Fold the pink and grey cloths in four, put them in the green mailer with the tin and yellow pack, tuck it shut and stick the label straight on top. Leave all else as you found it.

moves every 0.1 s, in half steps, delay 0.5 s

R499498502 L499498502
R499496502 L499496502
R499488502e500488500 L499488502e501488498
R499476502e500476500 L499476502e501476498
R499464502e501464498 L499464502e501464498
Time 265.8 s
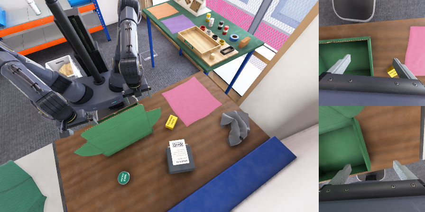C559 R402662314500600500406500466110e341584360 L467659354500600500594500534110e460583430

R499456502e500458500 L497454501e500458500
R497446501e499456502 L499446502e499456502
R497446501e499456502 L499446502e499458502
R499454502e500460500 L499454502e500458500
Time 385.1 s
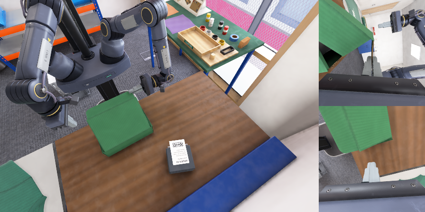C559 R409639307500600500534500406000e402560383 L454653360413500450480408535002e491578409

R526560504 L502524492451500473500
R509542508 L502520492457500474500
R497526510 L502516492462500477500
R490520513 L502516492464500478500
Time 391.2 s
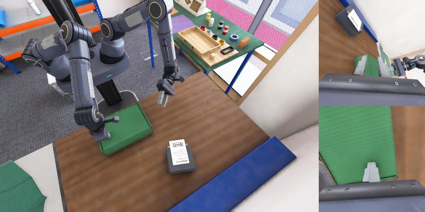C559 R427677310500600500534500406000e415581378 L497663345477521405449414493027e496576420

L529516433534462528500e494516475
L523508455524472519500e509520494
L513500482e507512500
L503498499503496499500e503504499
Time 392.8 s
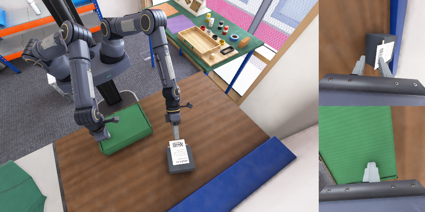C559 R427677310500600500534500406000e415581378 L515680306510564424508424436034e489585400

hold
L497500498500500500479
hold
L497498498
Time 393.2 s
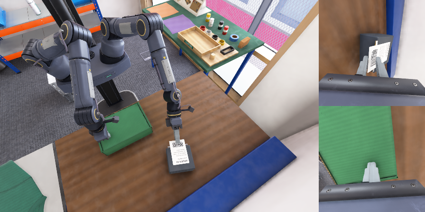C559 R427677310500600500534500406000e415581378 L515676301510564424508423436021e485583397

hold
hold
hold
L498496496
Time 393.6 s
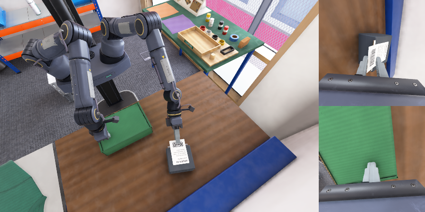C559 R427677310500600500534500406000e415581378 L515676301510565424508424436021e484583396

L497472505
L495442511
L494424522
L492422533
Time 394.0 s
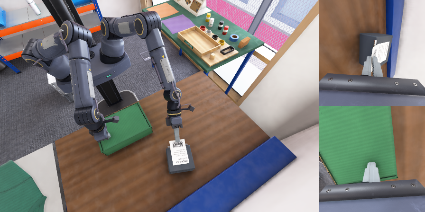C559 R427677310500600500534500406000e415581378 L515675302510564424508423436001e484583396

L494422536
L493432535
L495456523
hold
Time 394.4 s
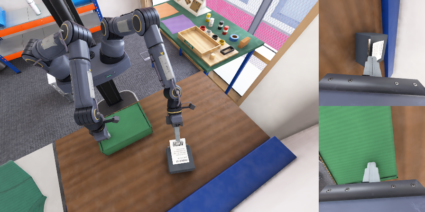C559 R427677310500600500534500406000e415581378 L515667302510564424508423436000e480574398

hold
L497500501
hold
Le514504511
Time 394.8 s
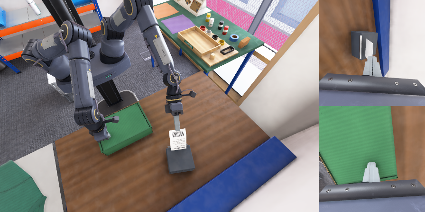C559 R427677310500600500534500406000e415581378 L514653309510564424508423436000e476564404

Le525508517
Le526508518
L496498500e523508516
L466498505500496500500e518498525
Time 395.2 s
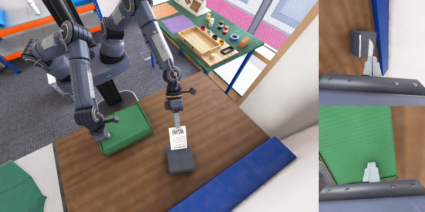C559 R427677310500600500534500406000e415581378 L514651310510564424508423436000e475563404

L423500512500488500500
L394498517500484500500
L390498520500484500500e539516540
L393494519500484500500e519512514
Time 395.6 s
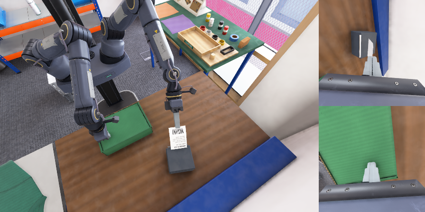C559 R427677310500600500534500406000e415581378 L514651310510564424508423436000e479563408

L388494514500486500500e499504490
L390496515500486500500
L389498517500484500500
L391498518501484498500
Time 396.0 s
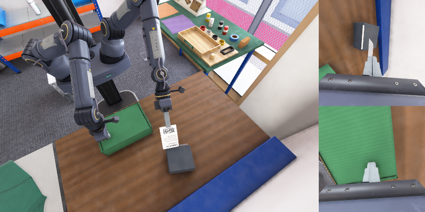C559 R427677310500600500534500406000e415581378 L498651312516565425514424437000e487565418

L391500518501484498500
L394500520500484500500
L399504523500484500500
L417512529500490500500
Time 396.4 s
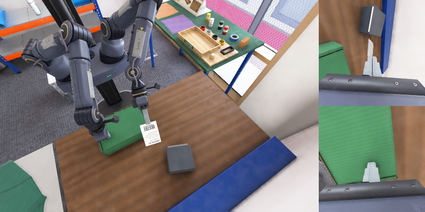C559 R427677310500600500534500406000e415581378 L478650315523564427520423439000e486565416

L438522537500494500500
L457534544
L468540546
L478542540
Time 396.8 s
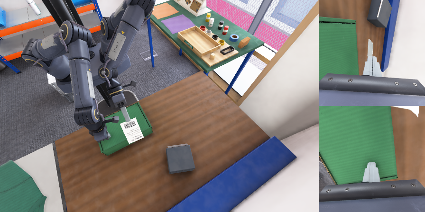C559 R427677310500600500534500406000e415581378 L453650320533564431528423442000e475565402

L484540530
L488538521
L490540517
L492542514
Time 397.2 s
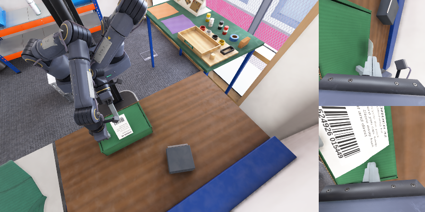C559 R427677310500600500534500406000e415581378 L441655326536564432530423444000e471567396

L492542514501500498514e499542474
L494530510501500498512e501532482
Le500512493
hold
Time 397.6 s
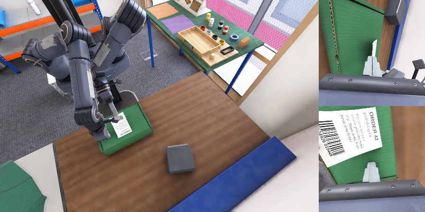C559 R427677310500600500534500406000e415581378 L438665333536564432530423443000e469574390

hold
hold
hold
L493498512
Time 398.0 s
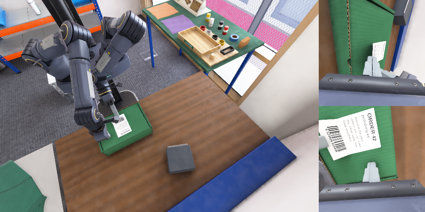C559 R427677310500600500534500406000e415581378 L436672335536564432530423444000e469579386

L485496528
L478476540
L477446542
L482450529
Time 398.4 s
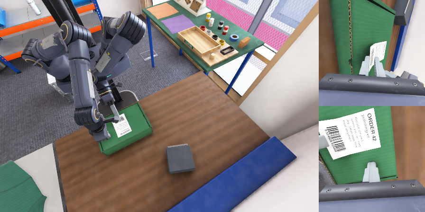C559 R427677310500600500534500406000e415581378 L436672336536564432530423443012e469579386

L492474514
hold
hold
hold
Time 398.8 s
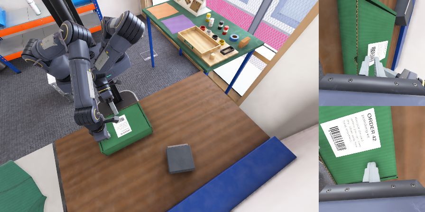C559 R427677310500600500534500406000e415581378 L434670341536564432530423443012e468578386

L497500501
R496500502 L508498507
R496480502 L540488522
R502464504 L571480536
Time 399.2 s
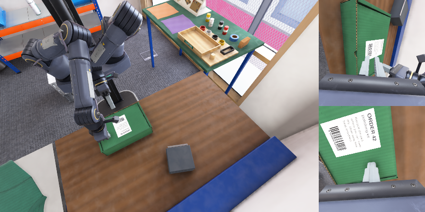C559 R427677310500600500534500406000e415581378 L432664344536564432530423443012e467572389

R522468511 L584476539
R536484515 L586476536
R543494517 L588476532e551462606
R546496516 L589474531
R547498519 L590474529
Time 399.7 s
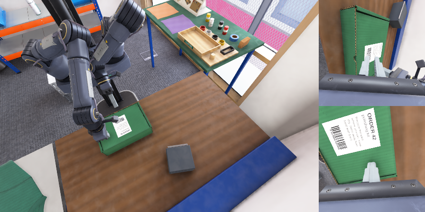C559 R426674310500600500534500406000e415580379 L438662347536564433530423443012e469570392

R545498518 L588474528
R543502517 L583476529
R537506513 L572478525
R521514508 L545486515
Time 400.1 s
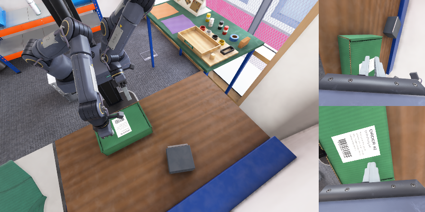C559 R436671313500600500534500406000e416581382 L459657355536564432530423443012e482560418

R505522503 L514494504
R500528500 L500498500
R497526501
R497518501
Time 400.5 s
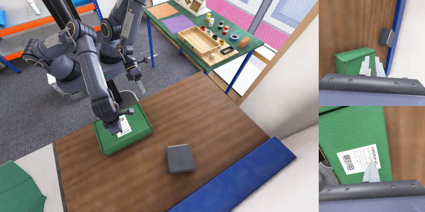C559 R444672316500600500534500406000e417583384 L475652361536564433530423443012e483553435

R497512501
hold
R497506501
R497478501
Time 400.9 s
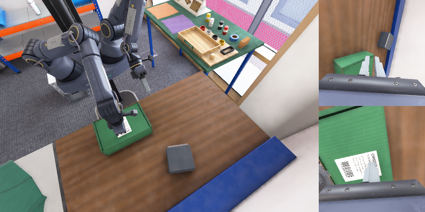C559 R446676317500600500534500406000e418587384 L479651362536564432530423443012e482551442

R491458511
R475466541
R468490560
R478514540
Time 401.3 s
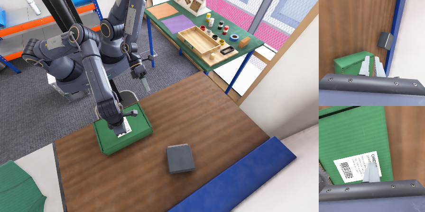C559 R446677317500600500534500406000e419587384 L479651362536564432530423443012e482551441

R490526513
R496530500
R497526501
R499514502
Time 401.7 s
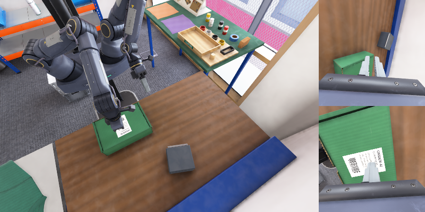C559 R443671324500600500534500406000e417581391 L479651362536564432530423443012e482551442

R497510501
R497512501
R497504501
R497476501
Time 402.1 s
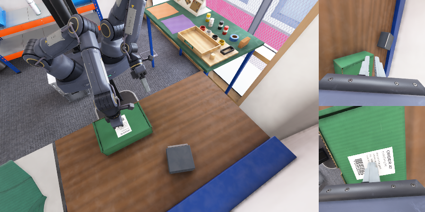C559 R442677325500600500534500406000e418582392 L479651362536564433530423443012e482551441

R494456510
R478464540
R466492559
R478514540
R492526514
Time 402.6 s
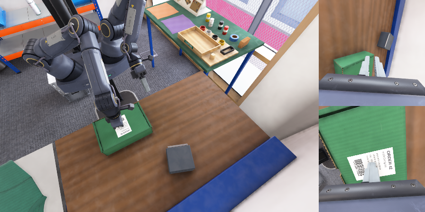C559 R442677325500600500534500406000e418582392 L479651362536564433530423443012e482551441

R497530501
R497526498
R497518501
R497510501
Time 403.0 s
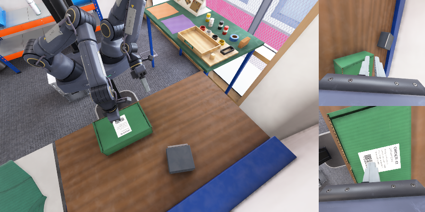C559 R438672333500600500534500406000e416577400 L479651362536564432530423443012e482551442

hold
hold
hold
R488472500500500500514
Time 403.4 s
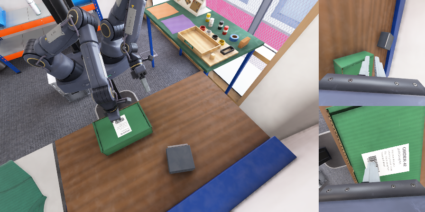C559 R437677334500600500534500406000e417579399 L479651362536564433530423443012e482551441

R475436494 L497498501500500500511
R446428486
R416450477500500500525 L496496502500500500520
R398464471
R398468468500500500512 L498498499500500500511
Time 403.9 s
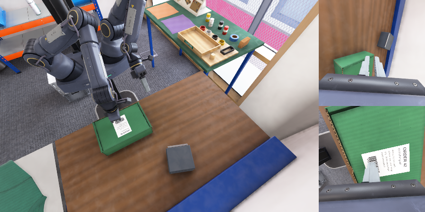C559 R437677334500600500534500406000e417579399 L479651362536564432530423443012e482551441

R397468470
R397470470500500500512 L497500501500500500509
R397470470
R397470470501500503512 L499498502500500500510
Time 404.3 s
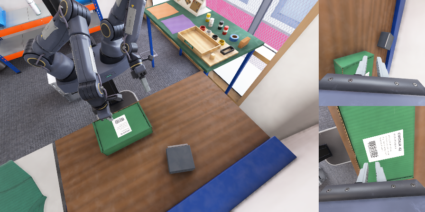C559 R427665331500600500534500406024e412570399 L479651362536564432530423443030e481551442

R398468471
R404470472500500500500
R440482483
R477494495
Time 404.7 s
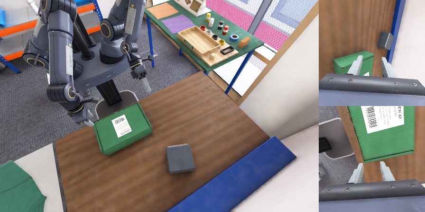C559 R403658323501600500534500406049e403559390 L479651362536564433530424443050e482551442

hold
hold
hold
hold
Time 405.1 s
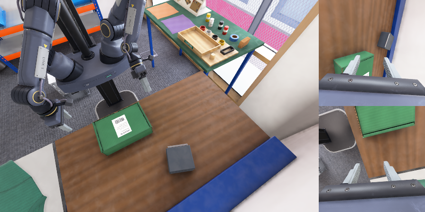C559 R384652317500600500534500406061e397555384 L479651362536564433530424443060e481551442

hold
hold
hold
hold
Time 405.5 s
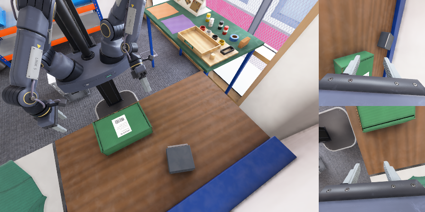C559 R382652316500600500534500406061e396554383 L479651362536564433530424443060e481551442

hold
hold
hold
hold
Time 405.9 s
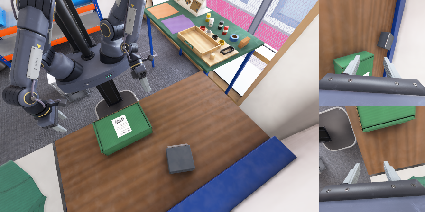C559 R382652316500600500534500406061e396554383 L479651362536564433530424443060e481551442

hold
hold
hold
hold
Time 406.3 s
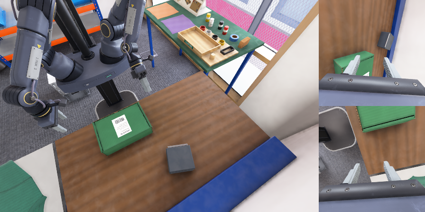C559 R382652316500600500534500406061e396554383 L479651362536564433530424443060e481551442

done
